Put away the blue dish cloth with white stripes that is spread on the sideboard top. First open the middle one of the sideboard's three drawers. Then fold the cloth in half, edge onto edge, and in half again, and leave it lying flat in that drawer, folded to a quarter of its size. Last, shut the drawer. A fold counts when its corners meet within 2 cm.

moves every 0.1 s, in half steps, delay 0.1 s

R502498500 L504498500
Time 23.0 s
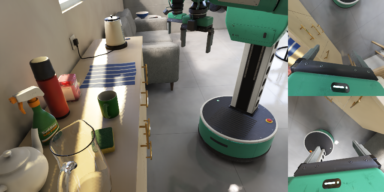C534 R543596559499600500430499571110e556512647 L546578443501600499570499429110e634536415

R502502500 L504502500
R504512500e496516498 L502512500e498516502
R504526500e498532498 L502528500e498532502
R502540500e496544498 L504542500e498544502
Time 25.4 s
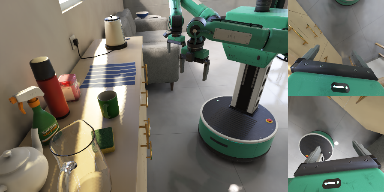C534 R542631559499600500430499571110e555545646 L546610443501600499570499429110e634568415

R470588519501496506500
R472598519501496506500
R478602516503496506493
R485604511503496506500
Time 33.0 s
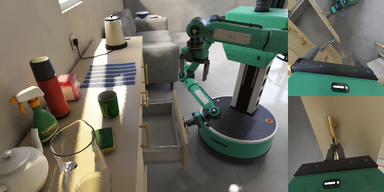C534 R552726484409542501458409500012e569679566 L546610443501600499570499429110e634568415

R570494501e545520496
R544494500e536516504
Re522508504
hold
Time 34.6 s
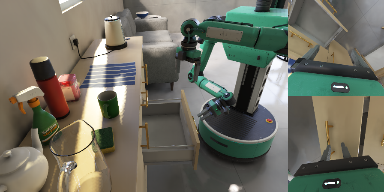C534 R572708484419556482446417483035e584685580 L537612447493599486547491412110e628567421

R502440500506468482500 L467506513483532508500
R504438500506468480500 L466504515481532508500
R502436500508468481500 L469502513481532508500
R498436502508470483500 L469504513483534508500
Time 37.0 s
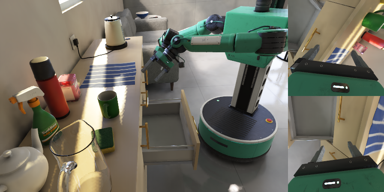C534 R505636529452587486417450476079e531629620 L495620466427566481444427460110e618571433

R456440558500536500500e489408533 L464514519483532508500
R443450553500534500500e495422534 L462524516483532508500
R422474538500524500500e498452518 L461540510483534506500
R410500519500512500500e498486502 L463548506483532506500
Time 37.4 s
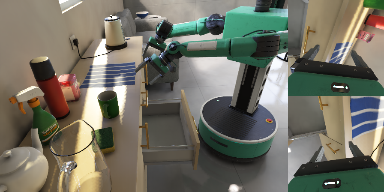C534 R494624541450587499413450498085e528610628 L486624470421560492441421484110e615575436

R423512506 L472544503487524507500
R448510501 L482530502491516505500
R476502500 L494512503496510504500
R494498499 L502502502
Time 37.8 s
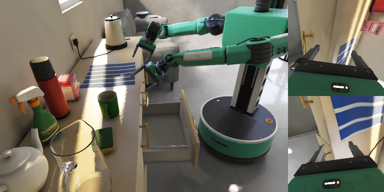C534 R479627542451587500413451501085e528608628 L480633471418557500443418500110e612583439

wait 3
R502498500
L504496500
L506496501
hold
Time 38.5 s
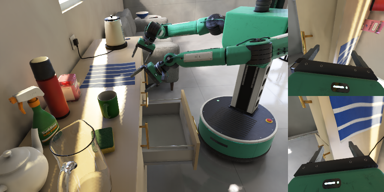C534 R479627542450587500413450501085e528609628 L480633471418557501443418501110e612584439

L504496500
hold
hold
R492512495 L496508498501500494488
R481526492 L490518495499500488483
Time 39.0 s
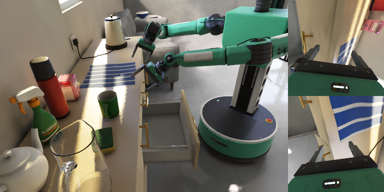C534 R479628542450587500413450501085e528609627 L480633471419558501442419501100e612584440

R479536492 L490526495499500488500
R484536494 L494528497501500492500
R494532495 L498526498500500496500
R500526498 L502524500
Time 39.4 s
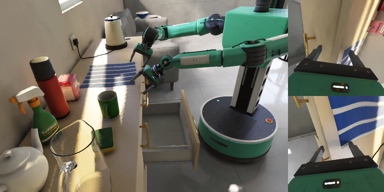C534 R475635541450587500413450501085e528611626 L478639470423564501436423501093e610587444

R504520500 L504514500
hold
hold
L502508500
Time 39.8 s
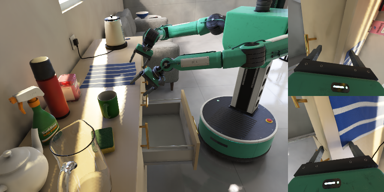C534 R474635541447585500415447501087e528611627 L478640470422563501437422501094e609590445

R506516499503500494500 L504508500
R516516500502500498500 L514506499501498494500e498492498
R530516499502500504500 L524504500501498490500e505484490
R542516500501500510500 L536504500499500490500
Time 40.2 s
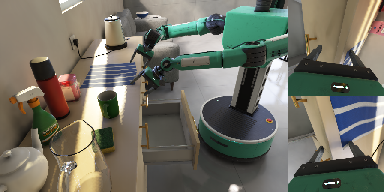C534 R477636540443582500418443501087e529611628 L480640470423564501436423500094e610587443

R546516499501500512500 L540502500499500490500
R548514499501500512500 L540502500501500490500
R546512501501500512500 L538500502501500490500
R540510502501500512500 L536500500501500490500
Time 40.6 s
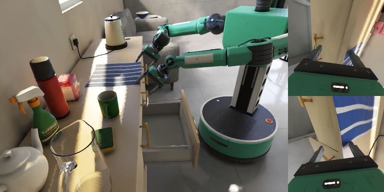C534 R484637540434575500425434501086e530610631 L486640470426567501433426501094e613584439

R530504501501500510500 L526498501501500492500
R506490499 L504482500501500494500
R484472500502500498466 L480466500500500496463
R472458501 L468454501
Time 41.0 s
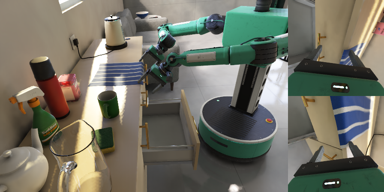C534 R486635540429570501430429501081e531610631 L488636470429570501430429501092e614582437

R472456501 L472454501
R484472500 L484470500
R496488500
L502496500
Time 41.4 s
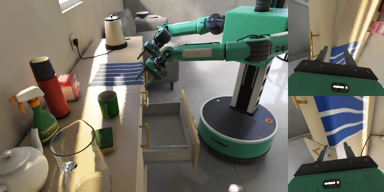C534 R482629540430571501429430501051e530609630 L483630470429571501429429500056e611581442

R502496500500500502477 L504496500500500500472
hold
L502498500
hold
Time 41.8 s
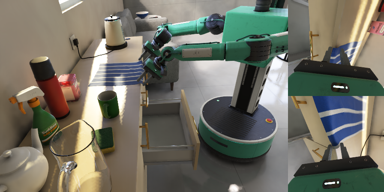C534 R482629540429570501430429501028e530609630 L483630470429571501429429501028e611581442

R504498498500500500472 L504498500500500502472
R506498499 L506498501
R506496501 L508498499
L506498499
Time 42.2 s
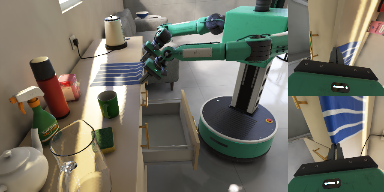C534 R483629540429571501429429501006e530609630 L484630470429570501430429501002e612581441

R504494500 L506494501e495494506
R508474499 L510476501
R512450499 L514450499
R512422497500498498500 L515422495500498502500
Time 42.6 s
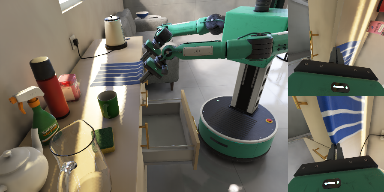C534 R484624540429571501429429501006e529609629 L485625470429570501430429501002e613577440

R507406495500496498500 L514406497500496502500e512452497
R501396492500496496500 L510394497500496504500e510446503
R497392490500496496500e472474457 L509388495499496506500e510448505
R491390487500494496500e473448465 L505390492499496508500e509452507
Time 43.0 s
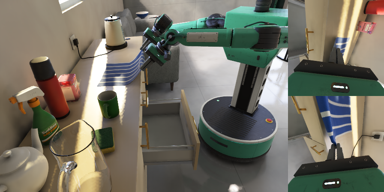C534 R484604539432573499427432498006e524606621 L487604469427568499432427499002e616566439

R485388488500492496500e477438470 L503390492499494510500e507456511
R477390486500490496500e479438470 L501392492499494512500e507460513
R472394483500488498500e483436470 L497396490501494512500e507464515
R464396482500488498500e485438470 L493396485500494516500e501480510
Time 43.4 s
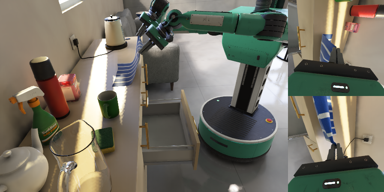C534 R479581536434575494425434493006e519593615 L486582467422563495437422496002e618556441

R458398482498486498500e487440467 L491398485498494518500e505470515
R452404477498484500500e488448463 L490408483498494520500e504468519
R444410476500482502500e487458452 L487410485498494520500
R435428469500480502500e487470448 L484430482498494520500
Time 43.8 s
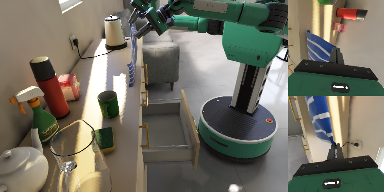C534 R469561531437576487425436484006e517581606 L483562464415552491448415495002e619549444

R426448460500478502500e489476451 L480448478498494522500
R422468458498476504500 L478470478498494520500
R420480456497476506500 L478480478496492520500
R424488458497476506500 L478490480496492518500
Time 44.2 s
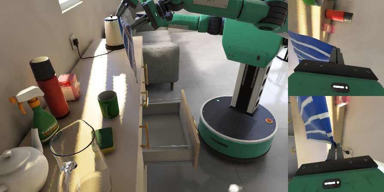C534 R452554523440576476429435472006e515577596 L478555459409539486461408494002e618549446

R424492456497476506500 L478492480498494518500
R428496457497478506500 L480496478498494516500
R432500455497480506500 L482502480497494514500
R436502457497480506500 L481504484497494512500
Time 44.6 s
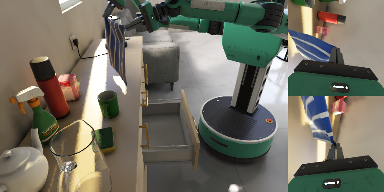C534 R438553515442574466436433463006e514575589 L473554455406530482471405494002e617551447

R442506458497480506500 L483504486499494510500
R451506463498482504500 L487504487499494508500
R463506470500486504500 L493504491497496506500
R479502484 L499502494498498504500
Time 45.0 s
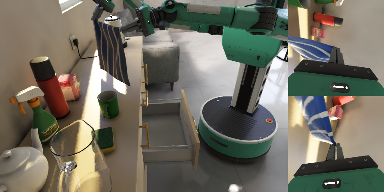C534 R425555506447572456444431454006e513571576 L469556452405523478477403495002e613554451

R494500495
hold
hold
hold
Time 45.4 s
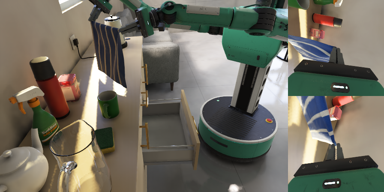C534 R424555505446572456445431454006e513571575 L468556452405523477478403495002e613555451

hold
hold
R506496499 L506498501
hold
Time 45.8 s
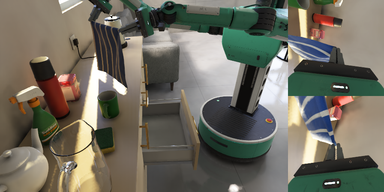C534 R424555505446572456444431454006e513571575 L468556452405523477478403495002e613555451

L506498499
hold
hold
hold
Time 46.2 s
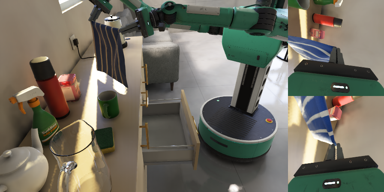C534 R424555505446572456444431454006e513571575 L469556452405523477478403495002e613555451

hold
hold
hold
hold
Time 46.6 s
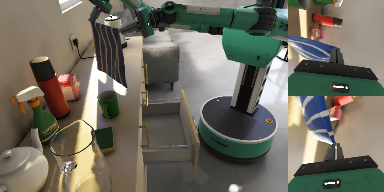C534 R424555505446572456444431454006e513571575 L469556452405523477478403495002e613555451

hold
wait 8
R504500500 L506500501
R506514503500500498500 L508516503502500496500
R511530507502500496500 L511532507503498490500
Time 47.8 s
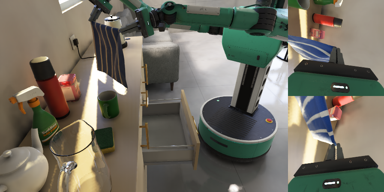C534 R425556505447572456444431454006e513572575 L469557452405524478477403495002e613555450

R522542516505500494500 L522540516503496486500
R534542525507500493500 L534540525504494482500e507490495
R543544532507500491500 L543542532506492480500e509486495
R545546533507498489500 L547546537508492479500e506488497
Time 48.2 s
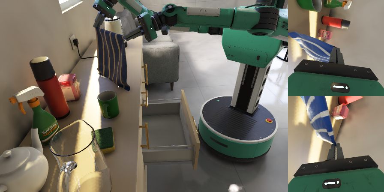C534 R429564509449576459441435452006e513577581 L473565456409534475468406491002e614554449

R545554535509498489500 L547554535508492479500
R547558535511500487500 L545556535506490479500
R547560537512500485500 L547560537506490479500
R547560537512500485500 L546560539506492482500
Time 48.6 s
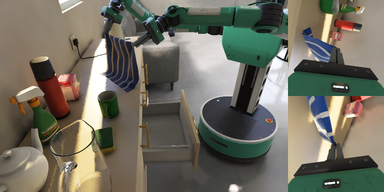C534 R438576516456582464437443448006e513584591 L482577463417548471455412484002e616551447

R547562537512500483500 L547562537505494486500e502502496
R547564535514500483500 L545566535505496488500e500504496
R539566530514500483500 L539566528503498490500
R526566519511500487500 L526568519503500494500
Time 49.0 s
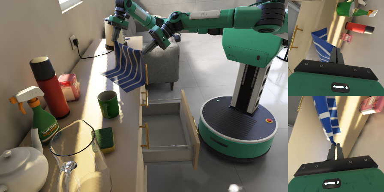C534 R447590524465590472431456443006e515589600 L491591471423557470447418479002e617551446

R498562496 L498562496500506502500
R472554477 L472554475497512510500
R459546464 L460548462497516514500e489548485
R460542462498500502500 L459544464496516516500
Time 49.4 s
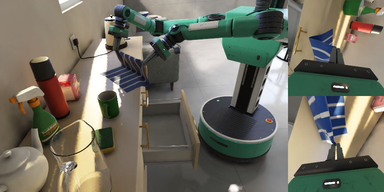C534 R445603522470592476429461441006e515594601 L489604469420554474448416483002e616557442

R467532471498500504500 L469534471495512514500
R476522482498500504500 L480524480497508510500
R489510489 L491510491
L498502496500502502500
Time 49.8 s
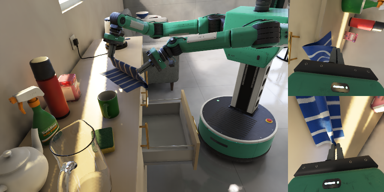C534 R438610516469591474429460442006e514596594 L482611463414547480454412489002e615566440

hold
hold
L504496500
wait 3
R490508495 L489508493500502502500
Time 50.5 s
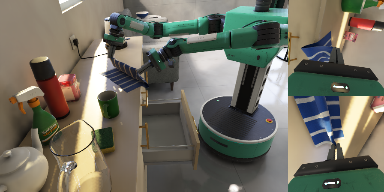C534 R438610516469591474430459442006e514596594 L482611463414547480454412489002e615566440

R477520490 L476518483500504502500
R464532482 L464530478500506502500
R460536480 L460534476500506502500
R468534483 L468534479498504502500
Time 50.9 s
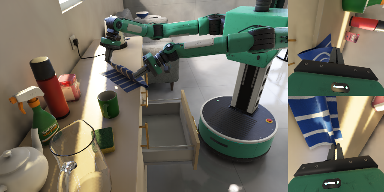C534 R432615514469592474429460442006e513597589 L476616460413546483455411490002e613571442

R477532488 L478534484498504502500
R485528490 L487530489500502502500
R489524491500500502514 L493526491500500502518
R497514494 L499512494
